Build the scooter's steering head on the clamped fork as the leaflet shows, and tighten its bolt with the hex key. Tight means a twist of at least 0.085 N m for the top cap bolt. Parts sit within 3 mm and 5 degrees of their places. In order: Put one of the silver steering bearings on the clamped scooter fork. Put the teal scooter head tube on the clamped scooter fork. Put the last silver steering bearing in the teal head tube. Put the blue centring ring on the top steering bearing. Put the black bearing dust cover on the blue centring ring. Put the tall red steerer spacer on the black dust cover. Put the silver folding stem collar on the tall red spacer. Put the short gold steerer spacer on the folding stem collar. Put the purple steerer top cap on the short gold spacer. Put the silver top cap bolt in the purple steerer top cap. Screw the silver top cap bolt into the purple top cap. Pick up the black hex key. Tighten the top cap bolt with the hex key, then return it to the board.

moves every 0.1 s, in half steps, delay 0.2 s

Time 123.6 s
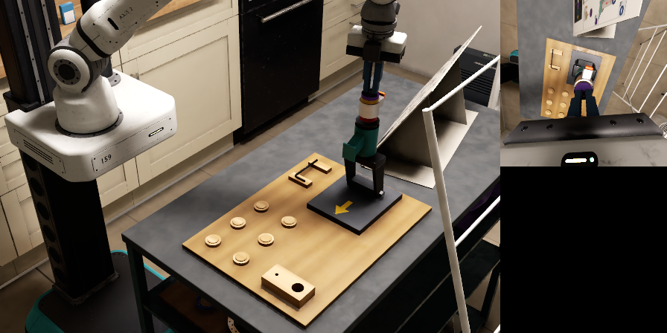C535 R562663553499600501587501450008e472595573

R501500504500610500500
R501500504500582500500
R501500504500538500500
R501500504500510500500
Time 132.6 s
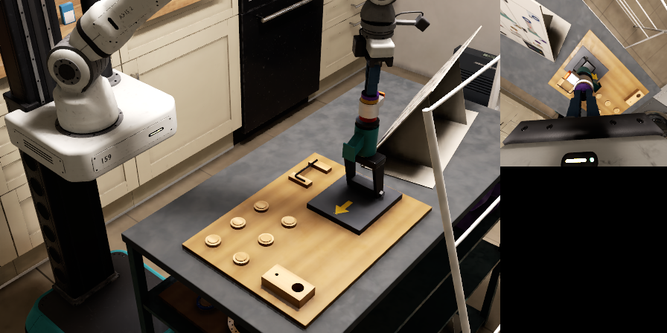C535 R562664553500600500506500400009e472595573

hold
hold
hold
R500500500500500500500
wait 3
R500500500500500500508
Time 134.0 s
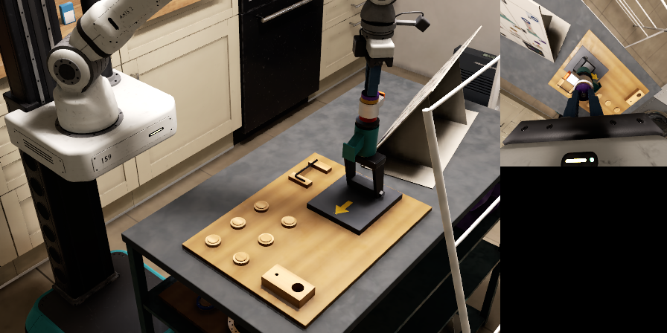C535 R562664553500600500505500400017e472595573

R500500502502390500500
R500498502502390500500
R498500500500390500500
R498500500500390500500
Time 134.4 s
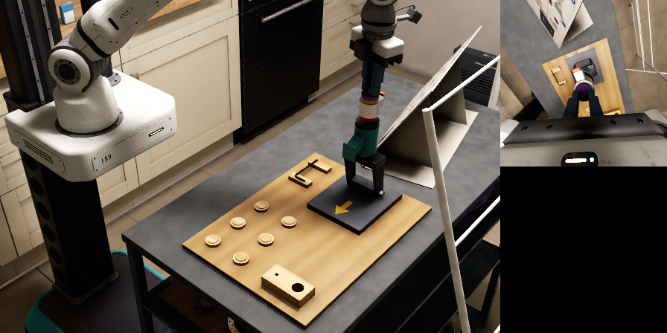C535 R562664553499600501552501415017e473596573

R500500500502388500500
R500500500502388500500
R500500500502390500500
R500498500500390500500
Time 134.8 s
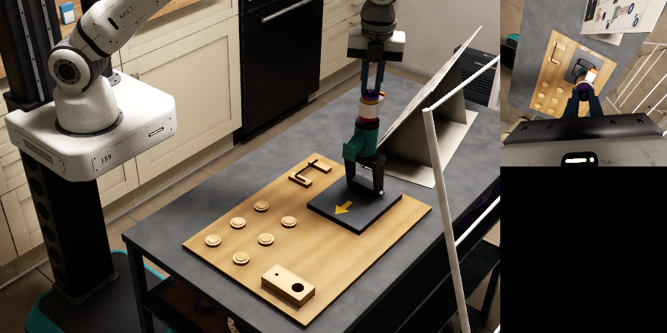C535 R562664554499600500599501490017e473596574

R500498500500390500500
R500500500502390500500
R500500500502388500500
R500500500500388500500
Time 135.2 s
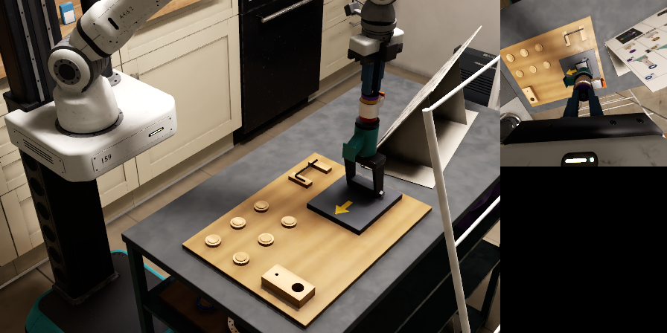C535 R562664553499600500576501566017e472595574

R500500500500390500500
R500498500500390500500
R500498500502390500500
R498500500502390500500
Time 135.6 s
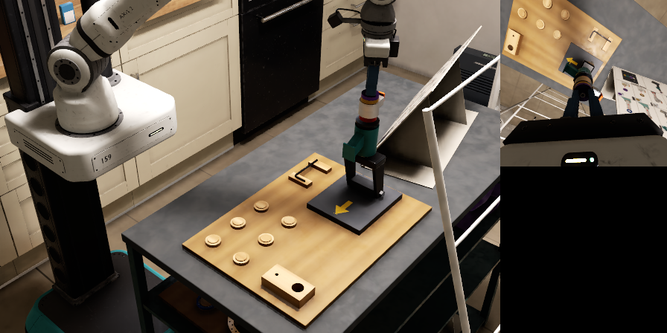C535 R562664554500600500504500600017e472595574

R500500500500388500500
R500500500500388500500
R500498502502390500500
R500500500502390500500
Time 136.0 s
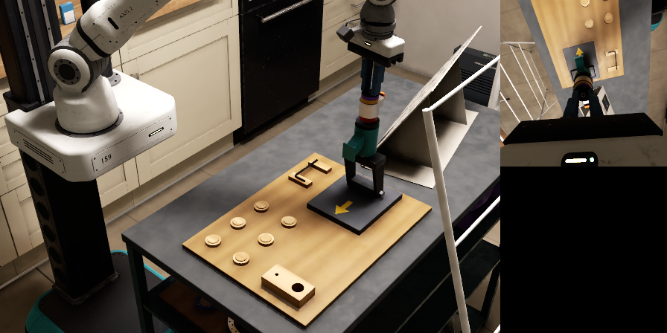C535 R562664553500600500430500571017e472595574

R500500500500390500500
R500500500500390500500
R500498502502388500500
R500498500502388500500
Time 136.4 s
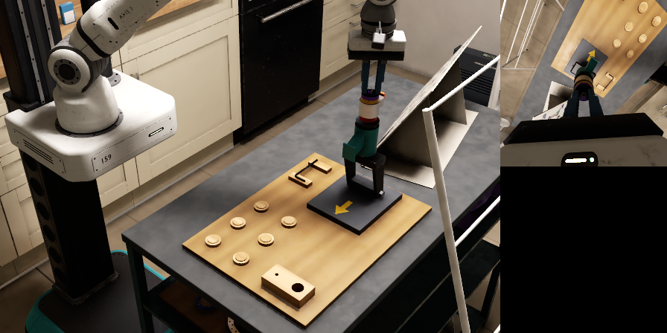C535 R563664553500600500400500497017e472595573

R498500500502390500500
R498500500500406500500
R500500500500448500500
hold
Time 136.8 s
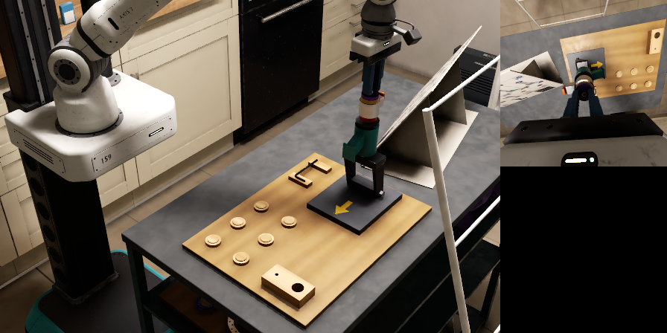C535 R563664554500600501434500425017e472596573

hold
R498500500500500500490
hold
hold
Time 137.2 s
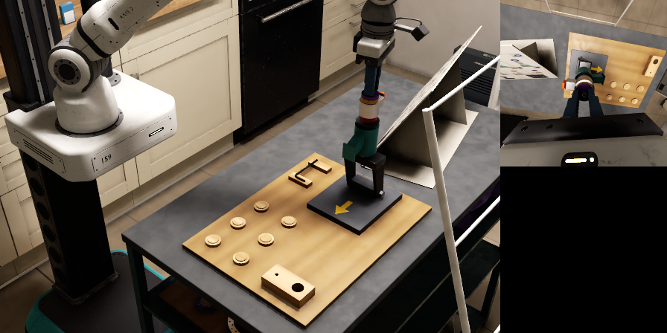C535 R563664553499600501453500412017e473596573

hold
hold
hold
R502500502500518498497
R502500502500560498500
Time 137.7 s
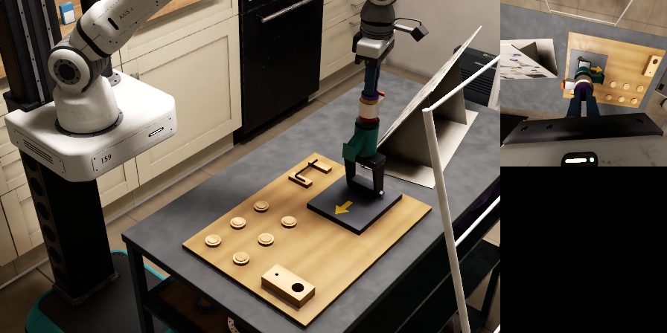C535 R562664553499600500453500412009e472595573

R502500502500594500500
R502500502500608500500
R502500502498612500500
R500500502498612500500
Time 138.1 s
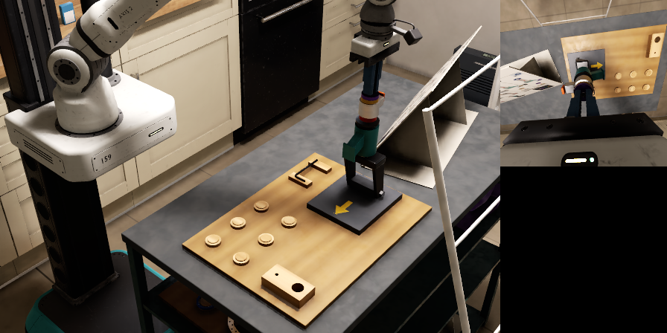C535 R562664553500600501423500436009e472595573

R500500502498612500500
R500500502500612500500
R500500502500610500500
R500500502500610500500
